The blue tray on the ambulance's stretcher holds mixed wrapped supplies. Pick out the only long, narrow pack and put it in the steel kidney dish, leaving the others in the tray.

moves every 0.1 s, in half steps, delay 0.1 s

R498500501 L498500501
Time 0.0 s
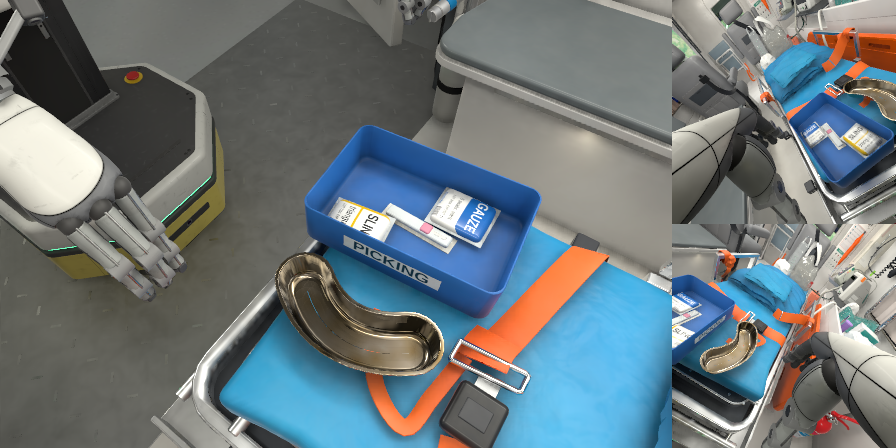C556 R448591307500600500581500442104t509490633i525612635m507613635r489613631e352584300 L510584395500600500419500558103t509510633i525388635m506387635r489387631e495572491

Ri499500500m500498500
Ri497500500m499479498r500489501
Ri494500500m498453484r499455493
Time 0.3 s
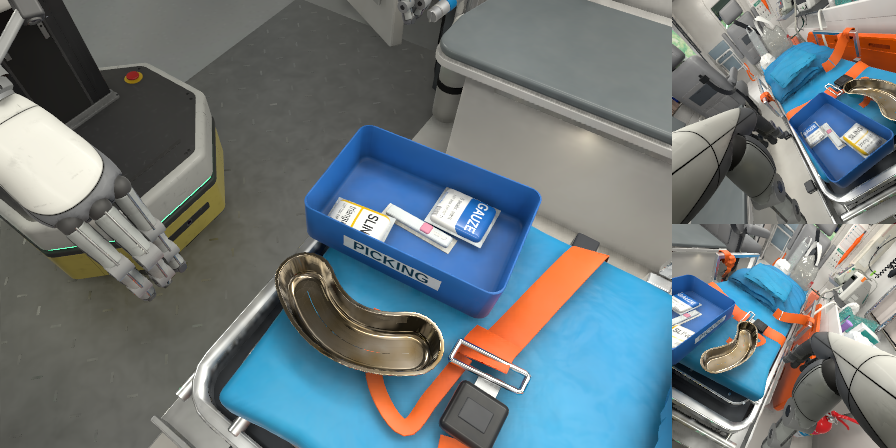C556 R448591307500600500581500442104t509490633i524612635m507611635r489613631e352584300 L510584395500600500419500558103t509510633i525388635m506387635r489387631e495572491

Ri493500499m500442458r499437468
Rm501458454r500447443
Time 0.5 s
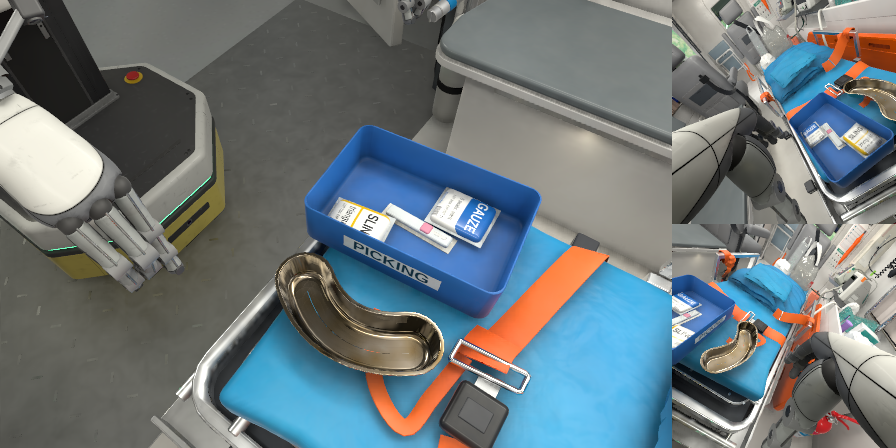C556 R448591307500600500581500442082t509490633i519612635m505565618r488568623e352584300 L510584395500600500419500558103t509510633i525388635m506387635r489387631e495572491

Rm502482467r501475449
Rr501494476
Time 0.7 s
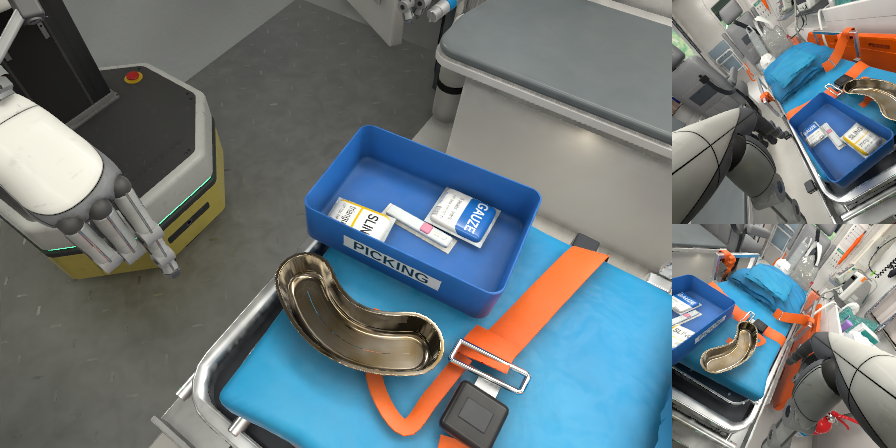C556 R448591307500600500581500442074t509490633i517612634m506548588r488543580e352584300 L510584395500600500419500558103t509510633i525388635m506387635r489387631e495572491

Rm500499493r501499493
Rm500500495r501501497
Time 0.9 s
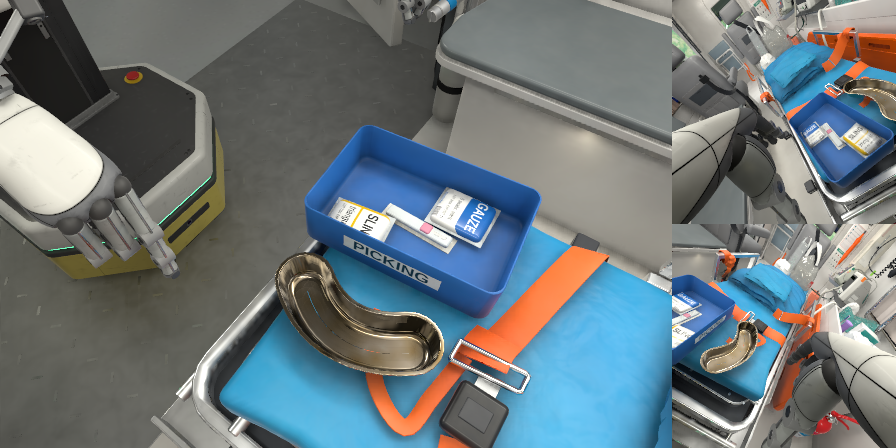C556 R448591307500600500581500442073t509490633i517612634m507547584r489542574e352584300 L510584395500600500419500558103t509510633i525388635m506387635r489387631e495572491

hold
hold
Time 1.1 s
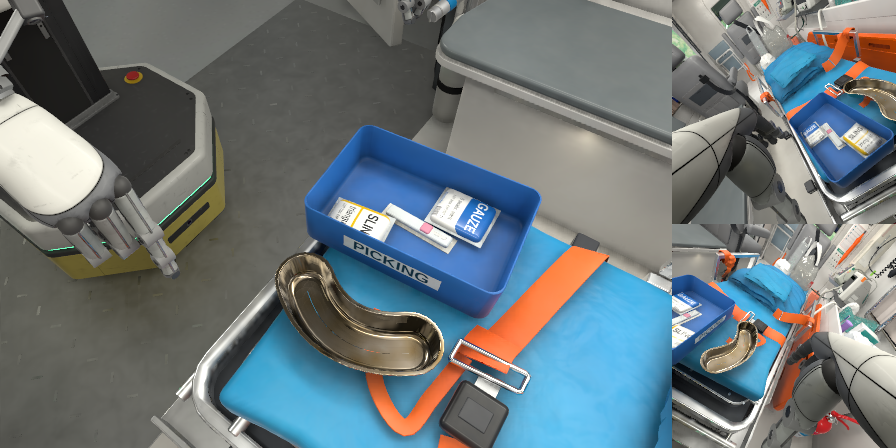C556 R448591307500600500581500442073t509490633i517612634m506547581r490543572e352584300 L510584395500600500419500558103t509510633i525388635m506387635r489387631e495572491

R505504503499496498500t501505501i500491502
R512508508497492500500t501509501i499488502
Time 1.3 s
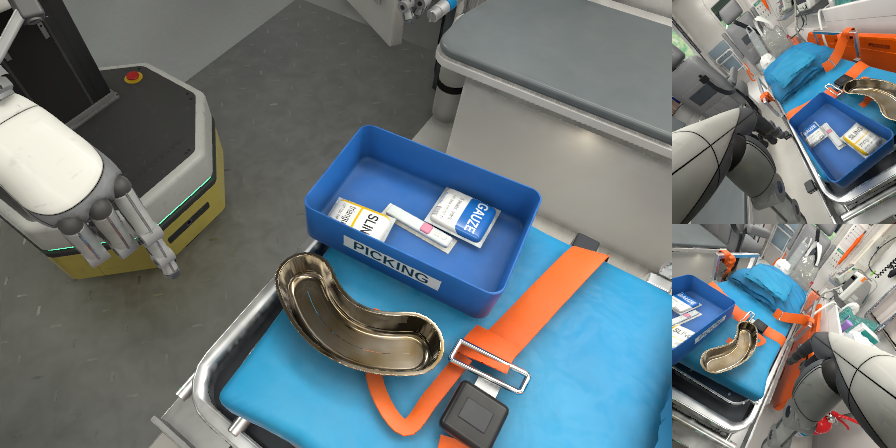C556 R448591307500600500582500442073t509490633i517612634m507547580r490544571e352584300 L510584395500600500419500558103t509510633i525388635m506387635r489387631e495572491

R523512515494488499500t502511500i500486501
R535516523493480498500t502510500i500488500
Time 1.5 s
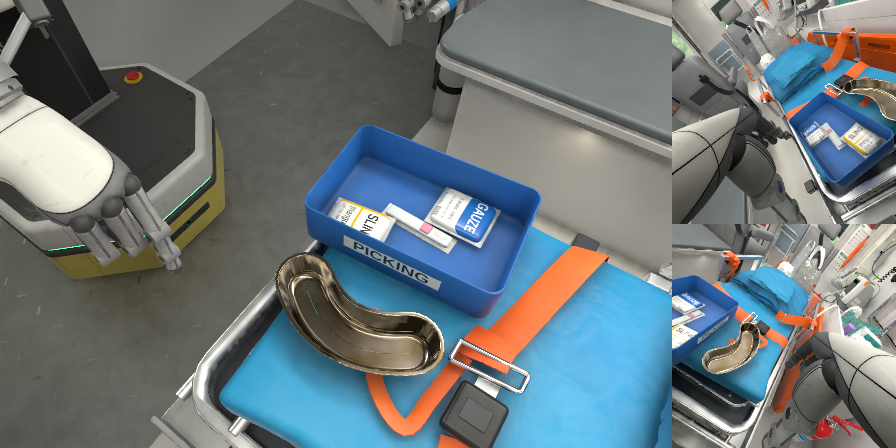C556 R450592308500600499584499445062t510497634i516602636m507547580r490544571e353584300 L510584395500600500419500558103t509510633i525388635m506387635r489387631e495572491

R547522532490474498500t502509500i500490500
R553526534490470498500t502510500i500490500
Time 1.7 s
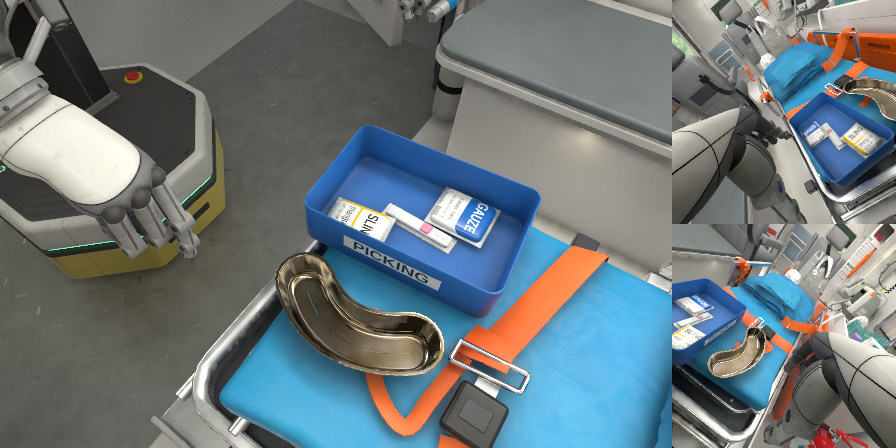C556 R454594311501600496588497452051t511503634i517595636m507547580r490544571e355585301 L510584395500600500419500558103t509510633i525388635m506387635r489387631e495572491

R558530536489466499500t502511500i500490500
R559530537487466497500t502511500i500489500
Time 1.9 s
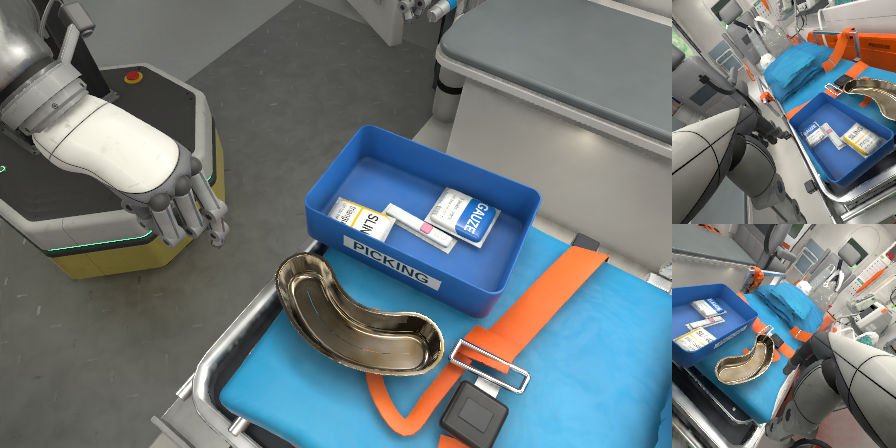C556 R462598315502600491594495467040t512511634i517587636m507547580r490544571e361586303 L510584395500600500419500558103t509510633i525388635m506387635r489387631e495572491

R559528537489466496500t502510500i500495500
R559528537489466496500t502508500i500495500
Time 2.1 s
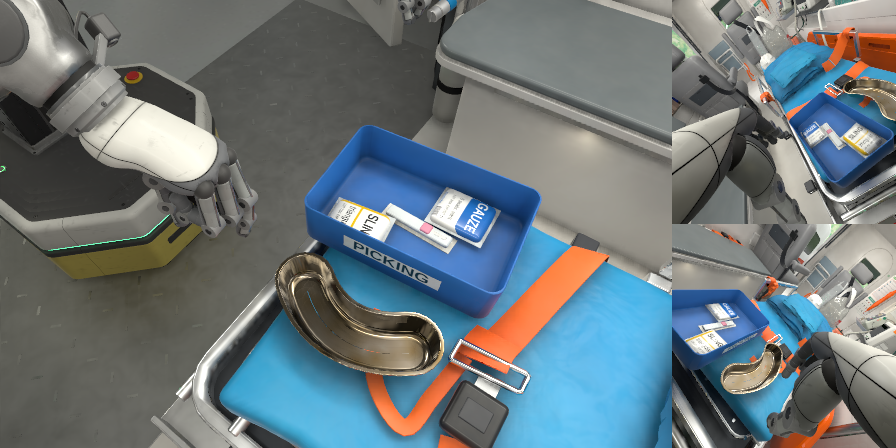C556 R468600318503599488597494476032t513516634i517582636m507547580r490544571e363587304 L510584395500600500419500558103t509510633i525388635m506387635r489387631e495572491

R558528536489466496500t500506499i501490498m500500499r500500499
R556530537489466496500t500496500i500498500m500501500r499500500
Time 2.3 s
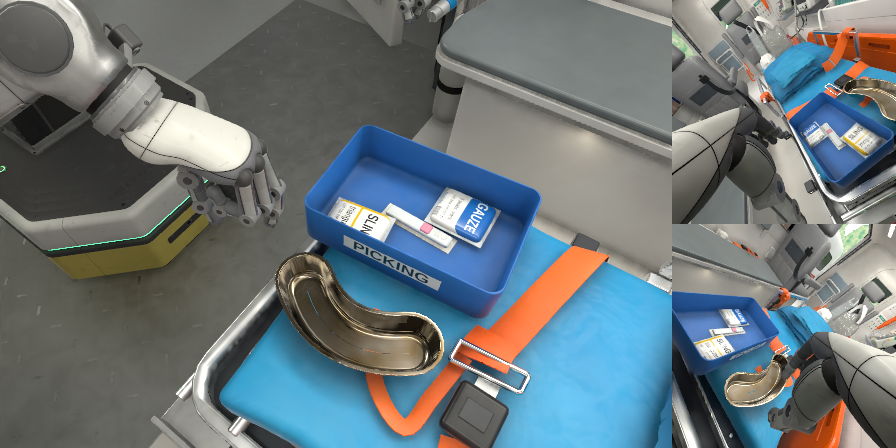C556 R474603322506599484599492489026t514521634i517580636m507547580r490544571e367587305 L510584395500600500419500558103t509510633i525388635m506387635r489387631e495572491

R557530538489464496500t499498500
R559528537487464497500t500501501m500500501
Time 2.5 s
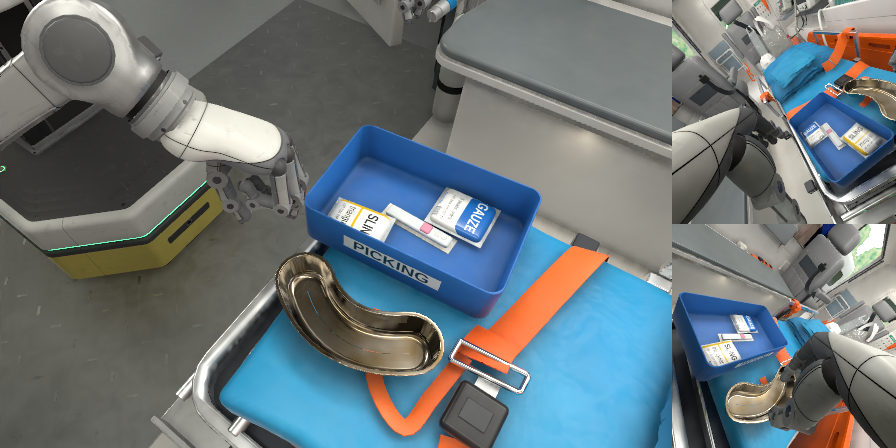C556 R482607326509598480599491506027t513519634i517578635m507547580r489544571e373588309 L510584395500600500419500558103t509510633i525388635m506387635r489387631e495572491

R559528537487466497500t501513498i501488497m500500499r500500499
R558530536489466496500t500501500i499500500m500499500r501500500
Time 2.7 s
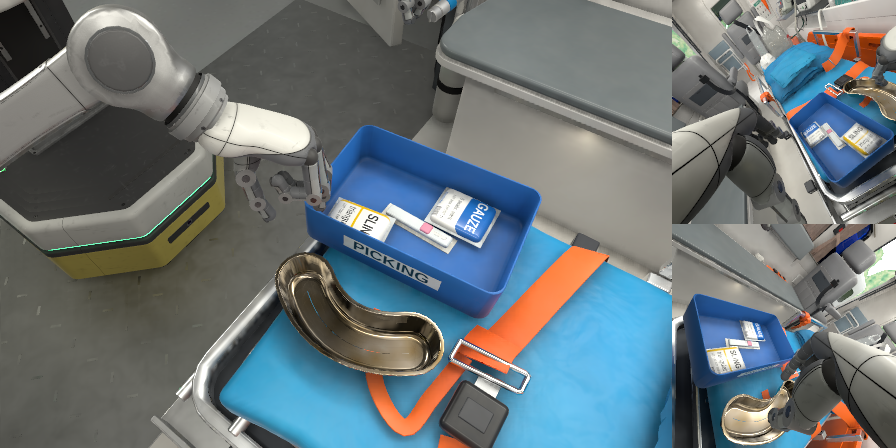C556 R488609329512597477598492516026t514521634i517579636m507547580r489544571e375588310 L510584395500600500419500558103t509510633i525388635m506387635r489387631e495572491

R556528534489466496500t500503500i500499500
R556528534489466496500t499496501i499507501m500500501r500500501
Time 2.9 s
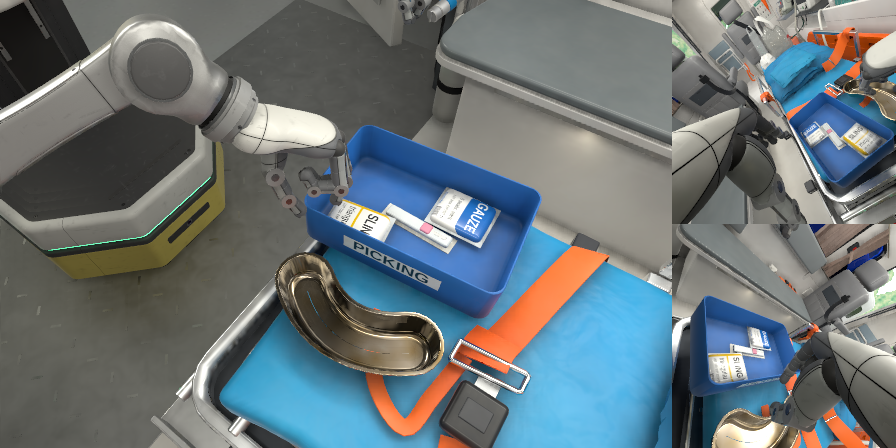C556 R496613334516595474595492531021t514524634i517576635m507547580r490544571e382587314 L510584395500600500419500558103t509510633i525388635m506387635r489387631e495572491

R559528537489466496500
R558530536489466496500
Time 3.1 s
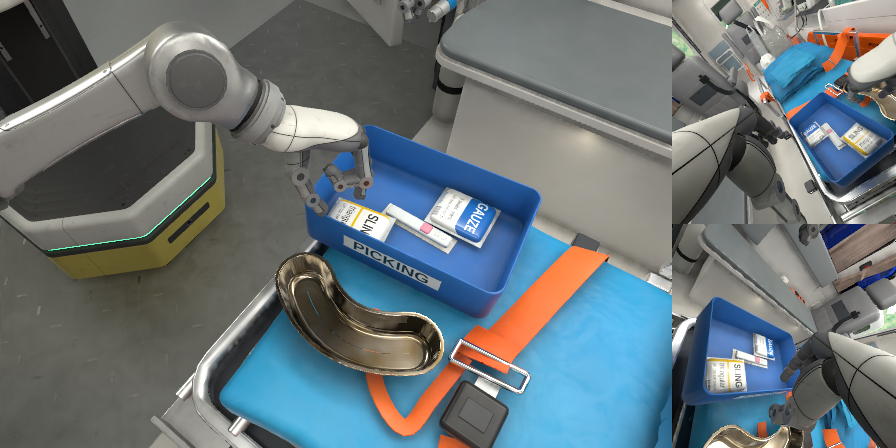C556 R502616338520594473590493544022t514524634i517578635m507547581r489544571e387586317 L510584395500600500419500558103t509510633i525388635m506387635r489387631e495572491

R556530534489466496500
R555534533489466496500
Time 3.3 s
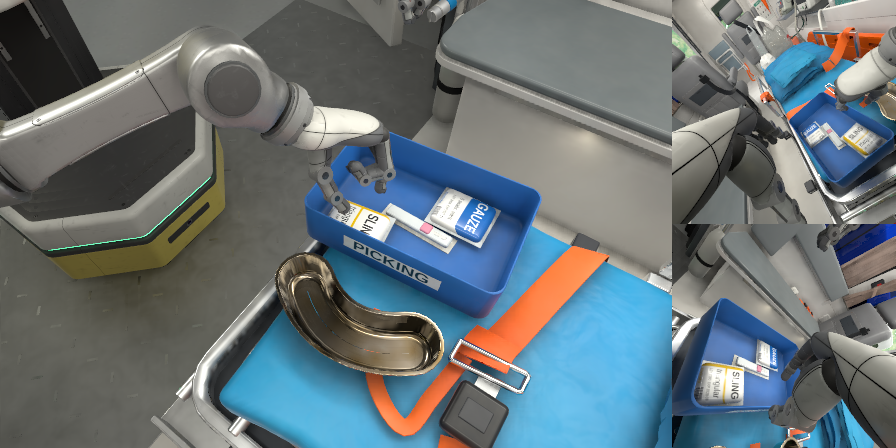C556 R507619340524593472585494552023t514523634i516579635m507547581r489544572e390586318 L510584395500600500419500558103t509510633i525388635m506387635r489387631e495572491

R555536533489466496500
R552540532487466497500
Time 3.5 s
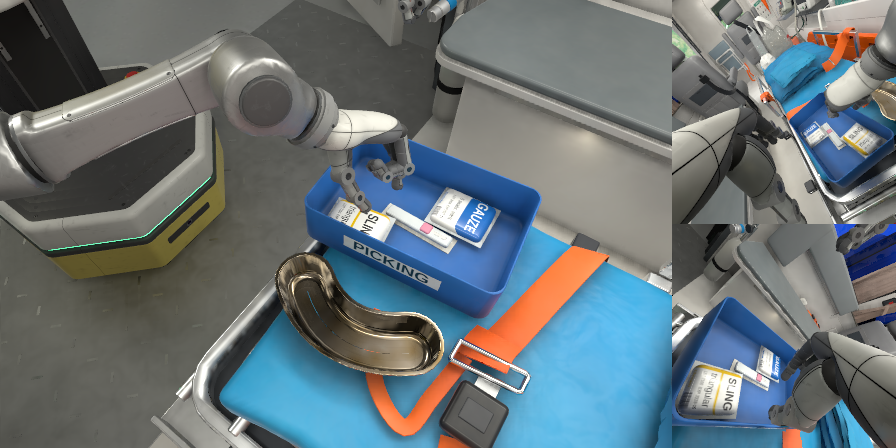C556 R514622344528592471578496563024t514523634i516579635m507547581r489544572e395584322 L510584395500600500419500558103t509510633i525388635m506387635r489387631e495572491

R548544530487466497500
R544550529490470498500
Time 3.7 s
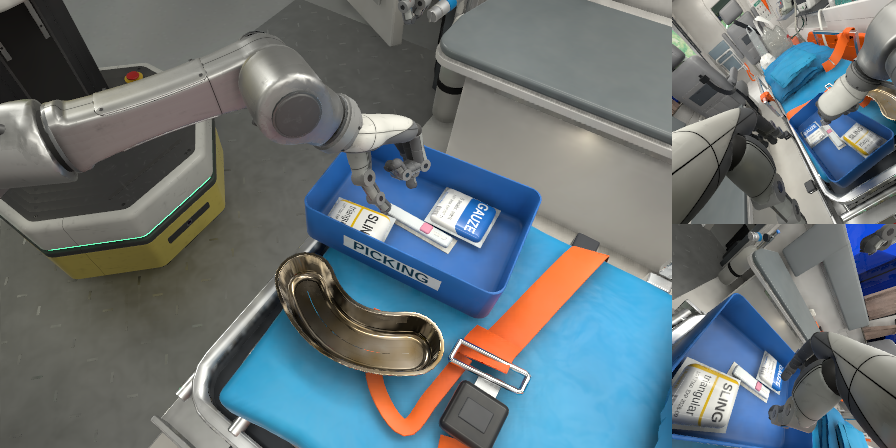C556 R521628348533590471567500575024t514523634i516579635m507547581r489544572e403582330 L510584395500600500419500558103t509510633i525388635m506387635r489387631e495572491

R536556522496482498500
R527556517499494498500
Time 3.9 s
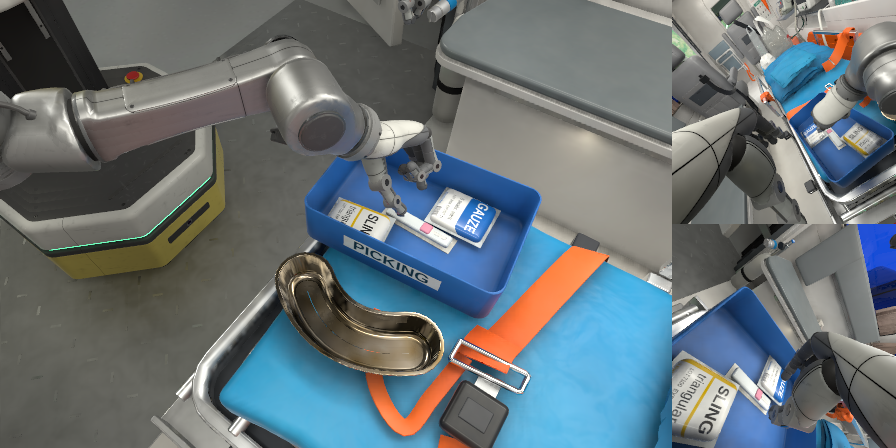C556 R526634350536589472560501580024t514523634i516579635m507547581r489544572e407583336 L510584395500600500419500558103t509510633i525388635m506387635r489387631e495572491

R513546510
R503530503
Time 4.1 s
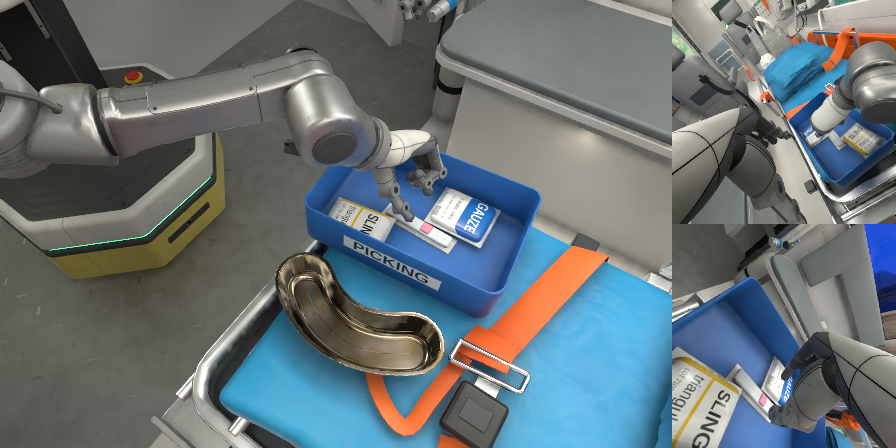C556 R528639352536589472560501580024t514523634i516579635m507547581r489544572e410584340 L510584395500600500419500558103t509510633i525388635m506387635r489387631e495572491

R499512498
R498504501
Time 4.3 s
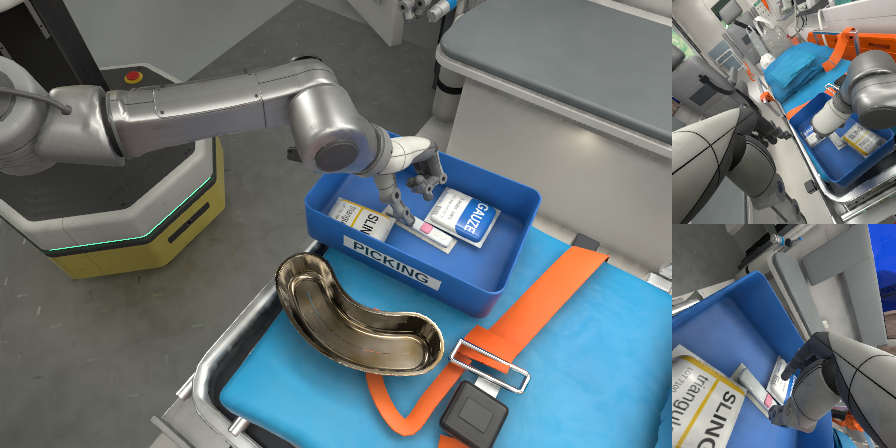C556 R528641351536589472560501580024t514523634i516579635m507547581r489544572e410585341 L510584395500600500419500558103t509510633i525388635m506387635r489387631e495572491

hold
hold
hold
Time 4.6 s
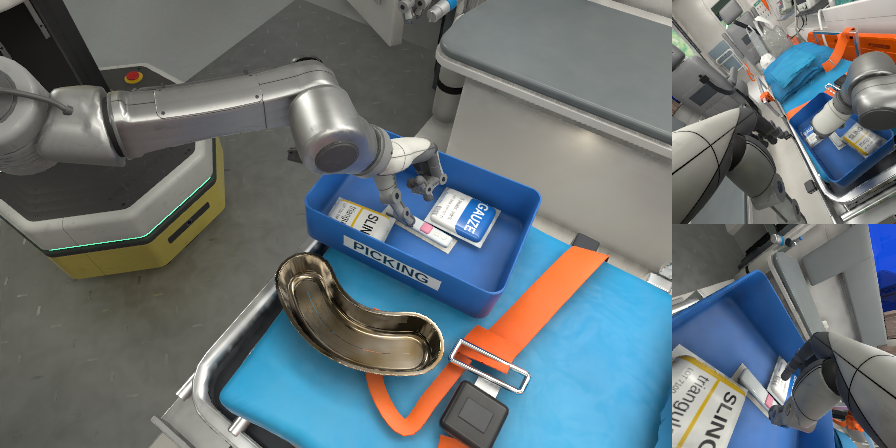C556 R528641351536589472560501580024t514523634i516579635m507547581r489544572e410585341 L510584396500600500419500558103t509510633i525388635m506387635r489387631e495572491

hold
R496500501
R494498499
hold
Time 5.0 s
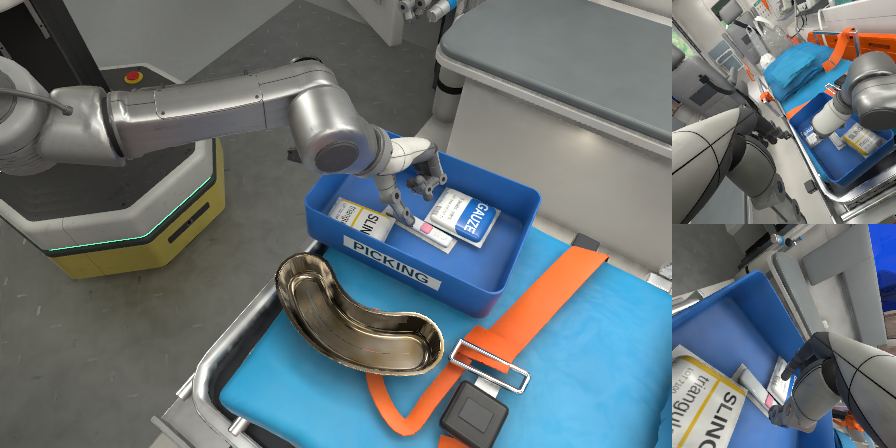C556 R528641352536589472560501580024t514523634i516579635m507547581r489544572e409585340 L510584396500600500419500558103t509510633i525388635m506387635r489387631e495572491

hold
hold
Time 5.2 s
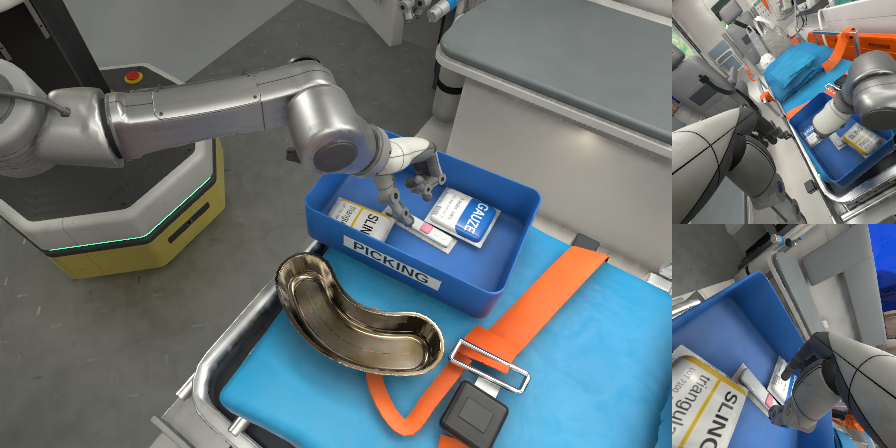C556 R527641351536589472560501580024t514523634i516579635m507547581r489544572e409585340 L510584395500600500419500558103t509510633i525388635m506387635r489387631e495572491

R498508501
R500516500
R500528500
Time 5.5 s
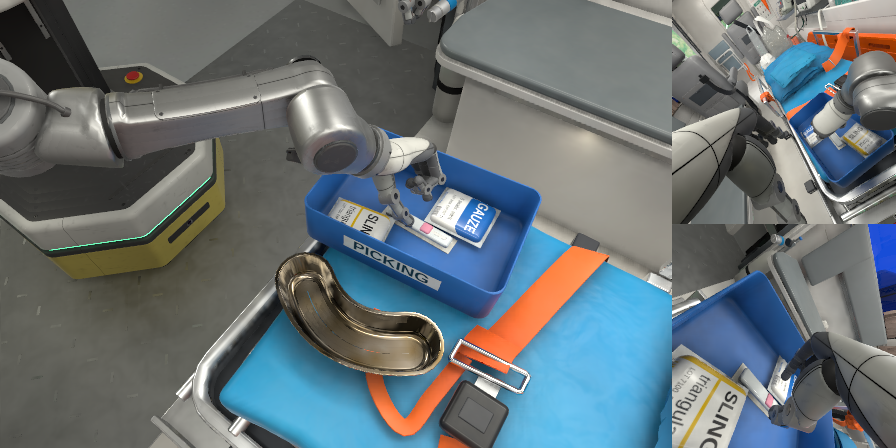C556 R527641351536589472560501580024t514523634i516579635m507547581r489544572e409586340 L510584395500600500419500558103t509510633i525388635m506387635r489387631e495572491

R502536499500498500500
R502532499
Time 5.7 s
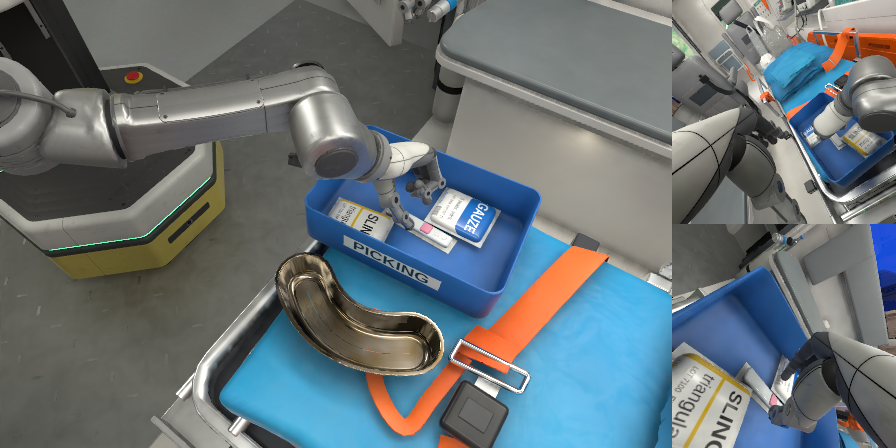C556 R528644351536589472560501580024t514523634i516579635m507547581r489544572e410587342 L510584395500600500419500558103t509510633i525388635m506387635r489387631e495572491

R498522501500500500500t501502500i500499500
R497512500t501506500i500496500
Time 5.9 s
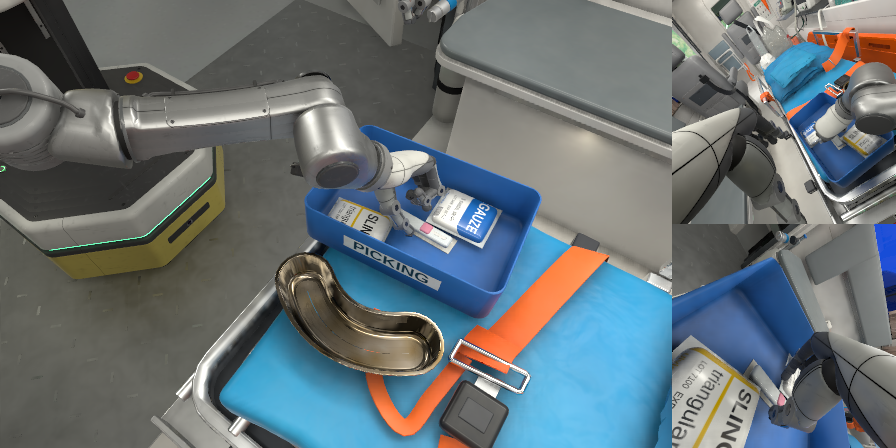C556 R528648351536589472559501580024t514523634i516579635m507547581r489544572e411588344 L510584395500600500419500558103t509510633i525388635m506387635r489387631e495572491

R496508498t501505500
R497504500t501504500i500496500
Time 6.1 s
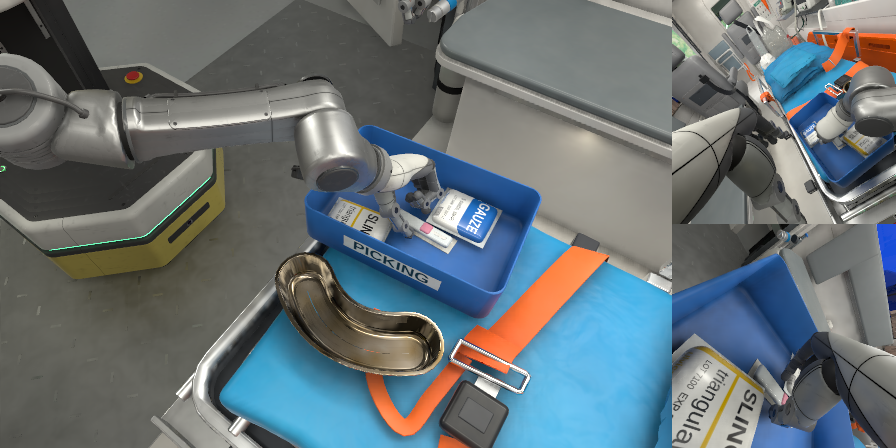C556 R528649351536589472560501580021t514525634i516578635m507547581r489544572e411588345 L510584395500600500419500558103t509510633i525388635m506387635r489387631e495572491

Rt501504500i500496500
Ri500496500
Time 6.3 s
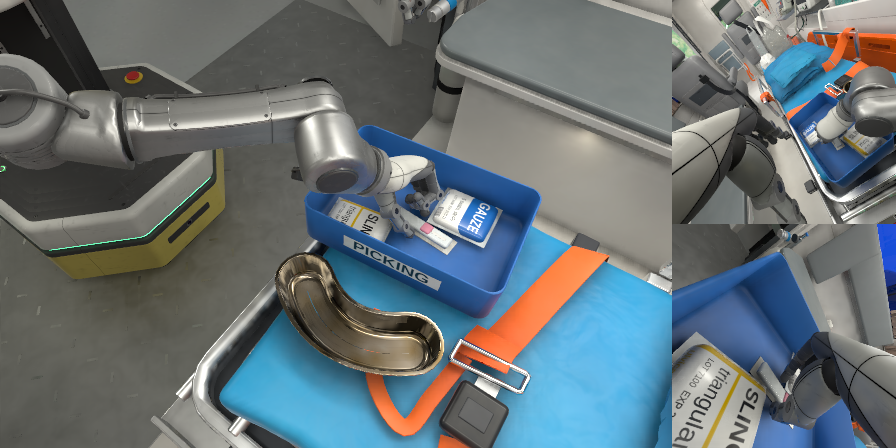C556 R528650351536589472560501580017t515528634i517575635m507547581r489544572e411588345 L510584395500600500419500558103t509510633i525388635m506387635r489387631e495572491

Rt501504500i500495500
Rt500501500i499500500
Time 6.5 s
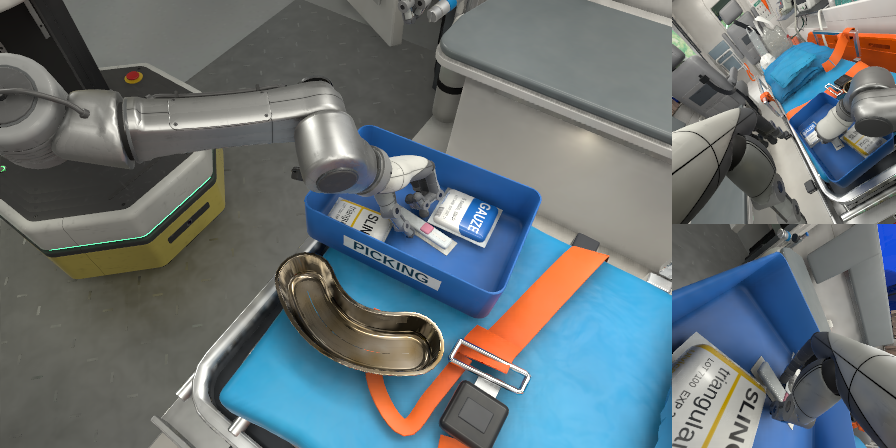C556 R528650351536589472560501580015t515528634i517573635m507547581r489544572e411588345 L510584395500600500419500558103t509510633i525388635m506387635r489387631e495572491

Rt500505499i500496499m500500499r500500499
R497494503t501510498i501492498m500500497r500500497
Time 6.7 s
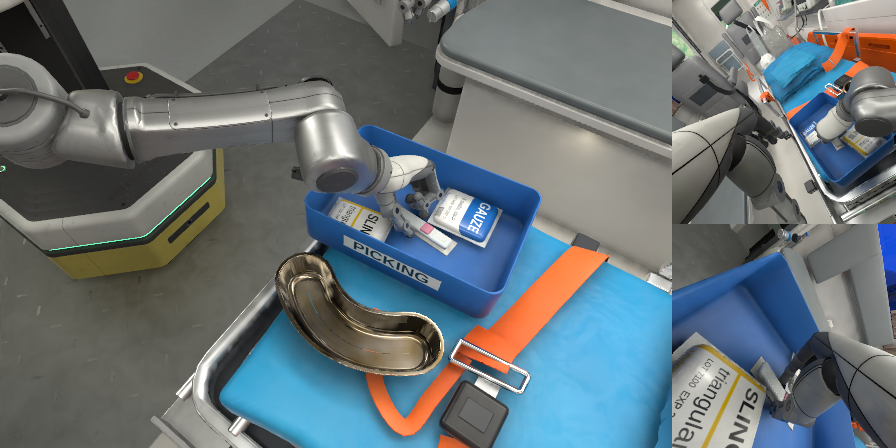C556 R528650351536589472560501580015t515528635i516573636m507547580r489544571e411588345 L510584396500600500419500558103t509510633i525388635m506387635r489387631e495572491

R497484503t501513497i502489497m500500496
R497468500t500510498i501492498r500500497
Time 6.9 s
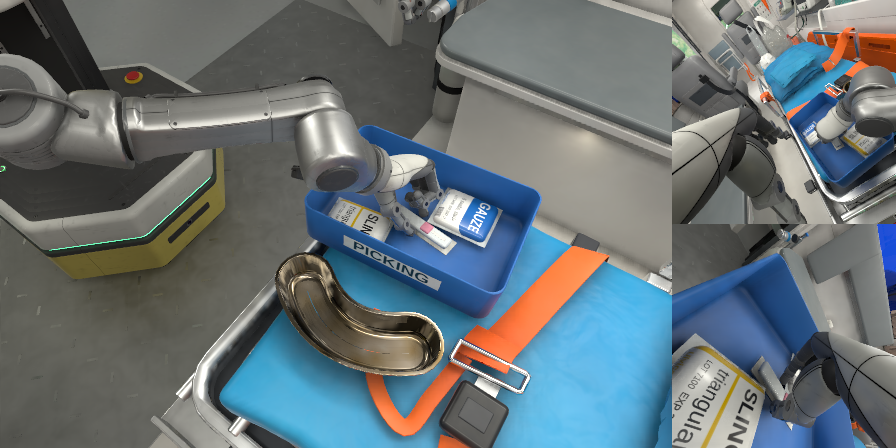C556 R528648351536589472560501580013t515530634i517572635m507547578r489544569e411588344 L510584395500600500419500558103t509510633i525388635m506387635r489387631e495572491

R497452500t500505499i500495499m500500497r500500497e501472479
R497436500t500504499i500497499m500500497r500500497
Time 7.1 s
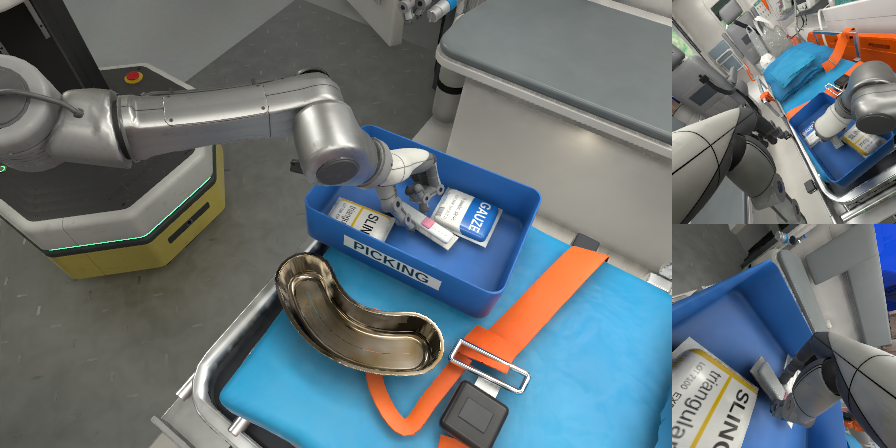C556 R528645351536589472560501580013t515530634i517571635m507547577r489544568e411587343 L510584395500600500419500558103t509510633i525388635m506387635r489387631e495572491

R497424500t500504499m500500497r500500497
R497432500t500505499m500500497r500501498
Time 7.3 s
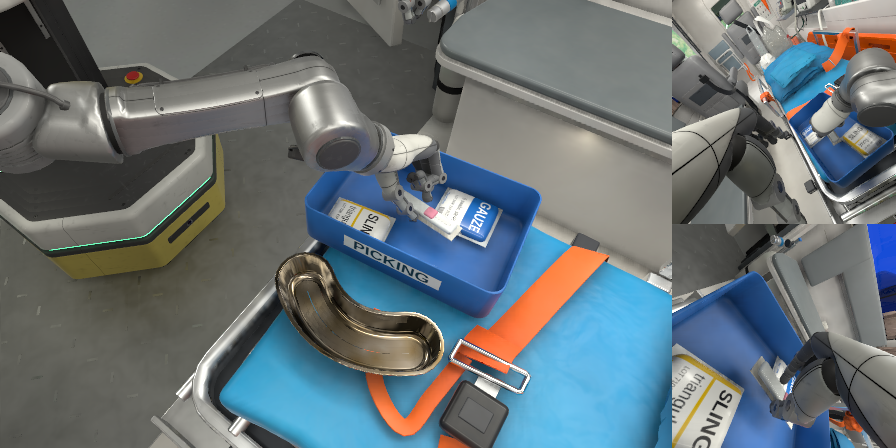C556 R528635351536589472560501580014t515530634i517572635m507547574r489544566e410582339 L510584395500600500419500558103t509510633i525388635m506387635r489387631e495572491

R500442500t500504499r500501498
R498462501t500504499r500501499
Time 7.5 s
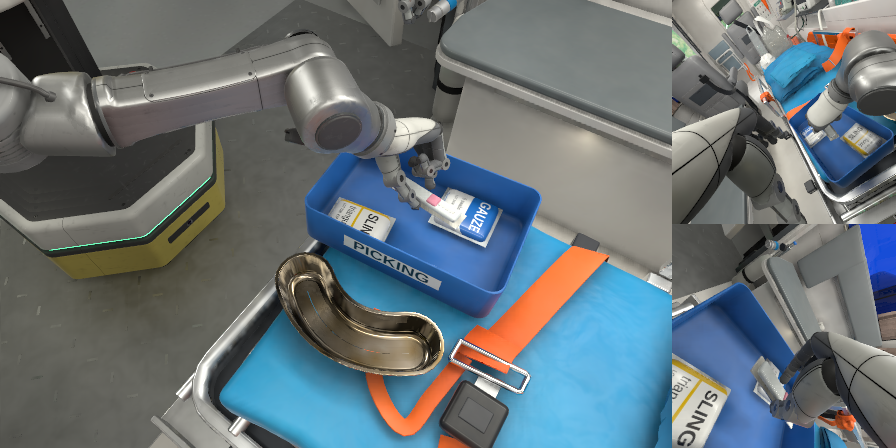C556 R528629351536589472560501580014t515530634i517572635m507547573r489545564e410579337 L510584395500600500419500558103t509510633i525388635m506387635r489387631e495572491

R497476500t500504499
R497490500
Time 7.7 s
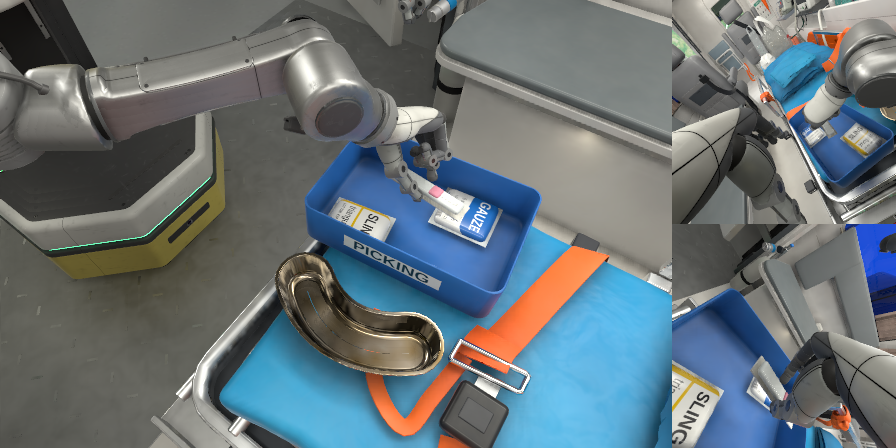C556 R528626351536589472560501580014t515530634i517572635m507547572r489545564e410578336 L510584395500600500419500558103t509510633i525388635m506387635r489387631e495572491

hold
hold
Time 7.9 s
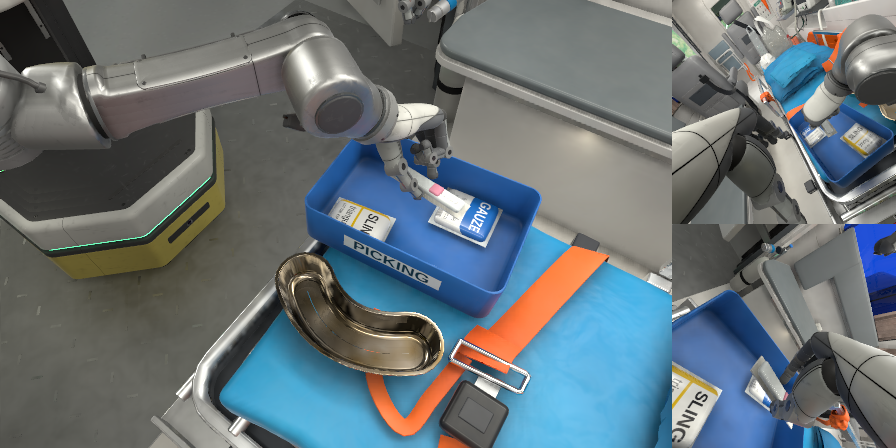C556 R528626351536589472560501580014t515530634i517572635m507547572r489545564e410577336 L510584395500600500419500558103t509510633i525388635m506387635r489387631e495572491

hold
R491500492501500502500
R482496481503500503500
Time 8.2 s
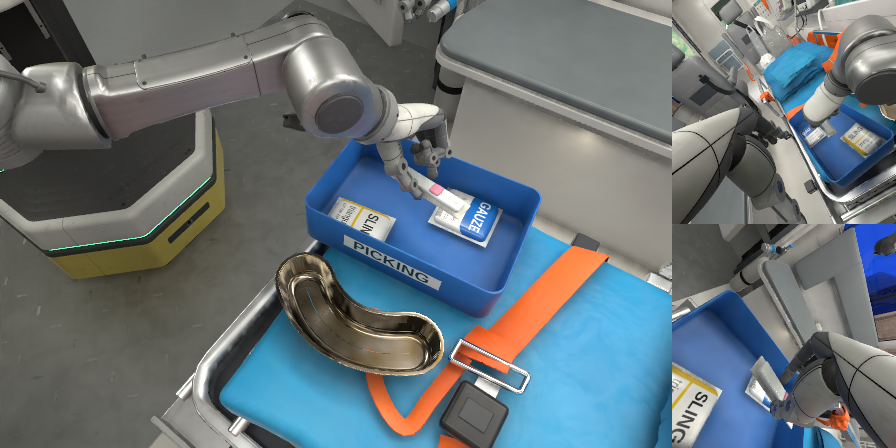C556 R528626351536589472560501580014t515530634i517572635m507547572r489545564e410577336 L510584395500600500419500558103t509510633i525388635m506387635r489387631e495572491

R468492461505500503500
R454490444507500505500
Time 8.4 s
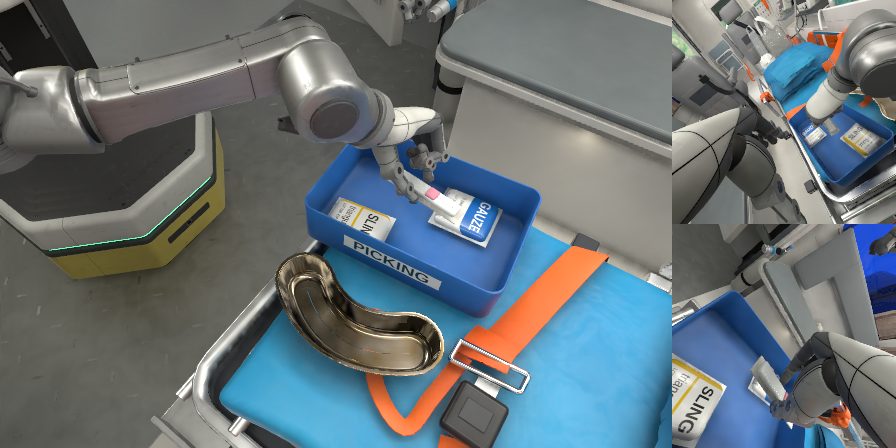C556 R526625349535590473560501580014t515530634i517572635m507547572r489545564e409577335 L510584395500600500419500558103t509510633i525388635m506387635r489387631e495572491

R442492429509500508500t500505499i501495499
R433494418510500510500t500506498i501494499m500501499
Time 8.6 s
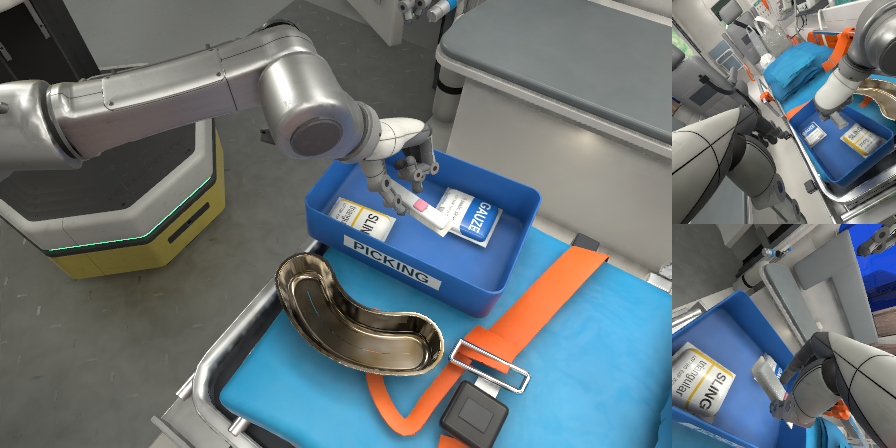C556 R520624342533591475560500580014t515530634i517572635m507547572r489545564e405577329 L510584395500600500419500558103t509510633i525388635m506387635r489387631e495572491

R428494412512502511500t500508498i501493499m500501498r500501499
R428498412512502511500t500509498i501492498m500501497r500501498e452488451
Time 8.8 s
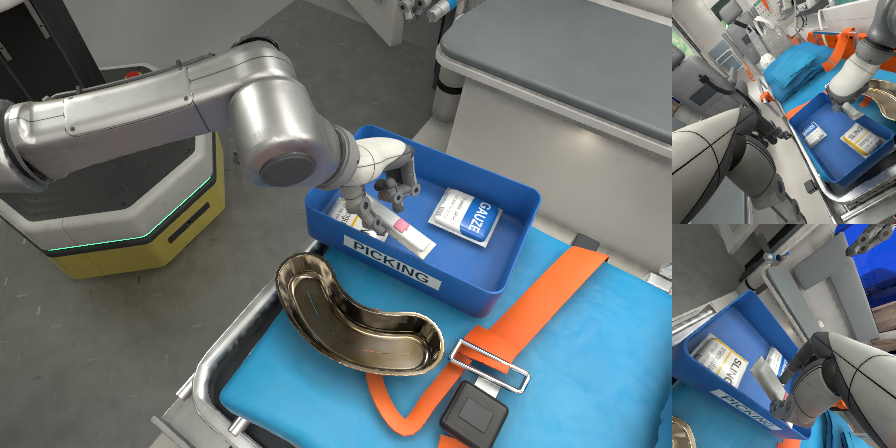C556 R513623333530593479560499580014t515530634i517572635m507548572r489545564e399577323 L510584395500600500419500558103t509510633i525388635m506387635r489387631e495572491

R428504412512500511500t500509498i501491498r500501497
R432514414512500511500t500510497i501490497m500500498
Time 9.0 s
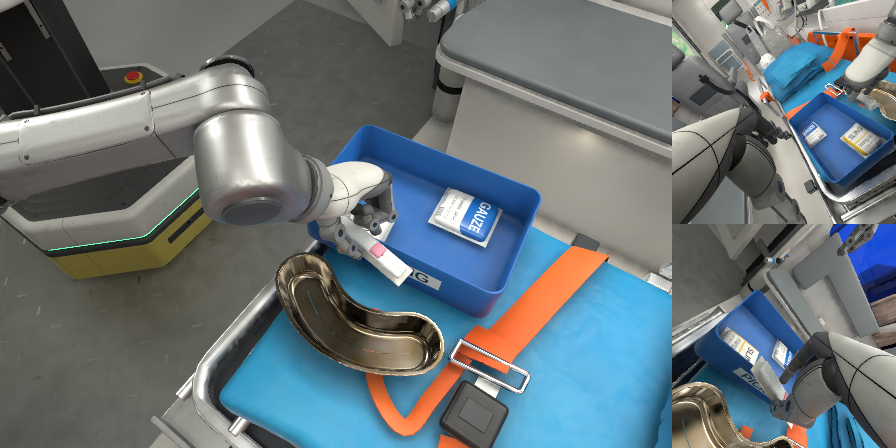C556 R505623324526595483561498580014t515530634i517572635m507548570r489546562e393577317 L510584395500600500419500558103t509510633i525388635m506387635r489387631e495572491

R442544429512502511500t500511497
R457568447510502510500t500511497i501490497
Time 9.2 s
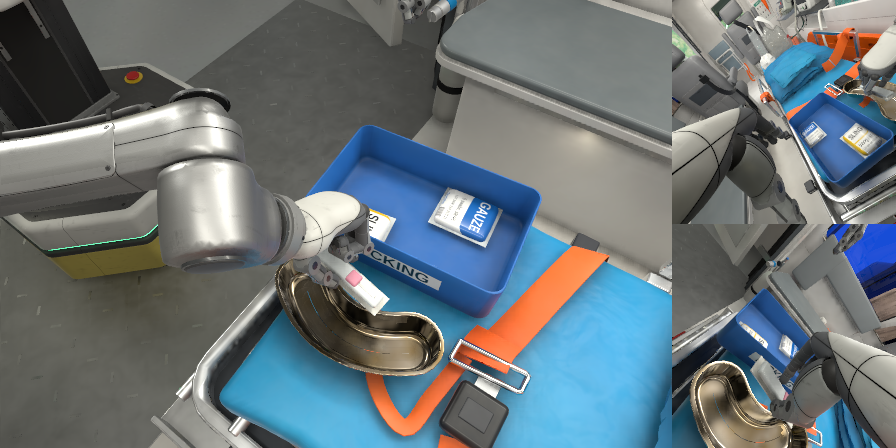C556 R496628313522597488561496579013t515530634i517571635m507548569r489546561e387578313 L510584395500600500419500558103t509510633i525388635m506387635r489387631e495572491

R476572471505500506500t500509498i501492498
R490562488t499505499i500495499
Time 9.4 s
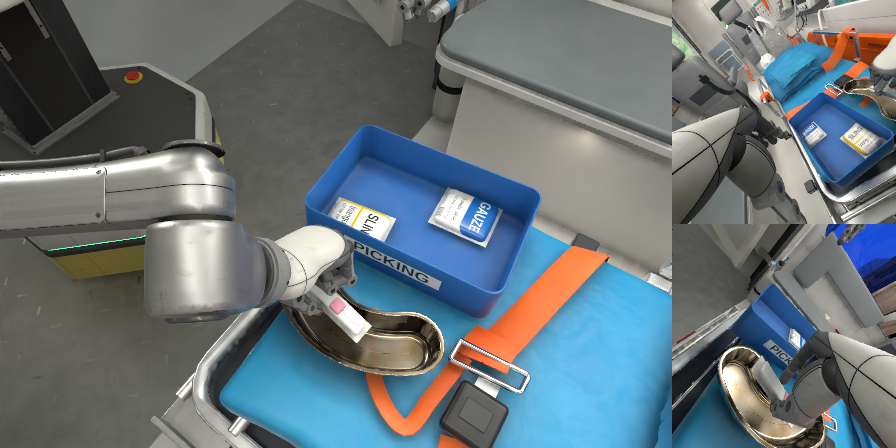C556 R494634310520598490561495579013t515530634i517571635m507548568r489546561e386579313 L510584395500600500419500558103t509510633i525388635m506387635r489387631e495572491

R496546498t499505499i500496499m500500501r500500501
R498528501t499505499m500500502r500499502
